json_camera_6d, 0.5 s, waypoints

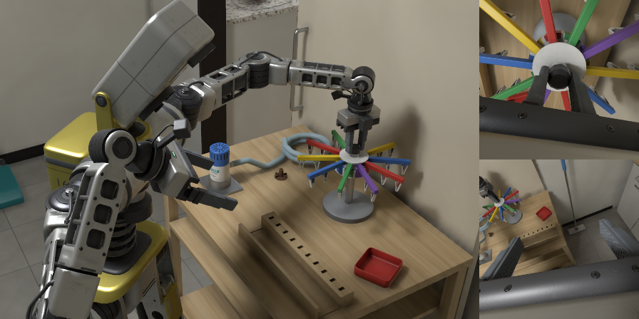R -39 41 1183, 77 28 58, 36 56 -75, 110. L 323 -35 1898, -1 83 55, 90 -24 37, 30. Base. Camera 1236, 1 -83 -55
{"right": {"position": [-0.039, 0.041, 1.183], "rotation": [0.532, -0.780, -0.330, 0.358, 0.560, -0.747], "gripper": 0.110}, "left": {"position": [0.323, -0.035, 1.898], "rotation": [-0.441, -0.500, 0.745, 0.897, -0.240, 0.370], "gripper": 0.030}, "base": [0.000, 0.000, 0.000]}

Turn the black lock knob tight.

{"right": {"position": [-0.039, 0.041, 1.183], "rotation": [0.532, -0.780, -0.330, 0.358, 0.560, -0.747], "gripper": 0.110}, "left": {"position": [0.323, -0.035, 1.897], "rotation": [0.563, -0.455, 0.690, 0.827, 0.316, -0.466], "gripper": 0.000}, "base": [0.000, 0.000, 0.000]}
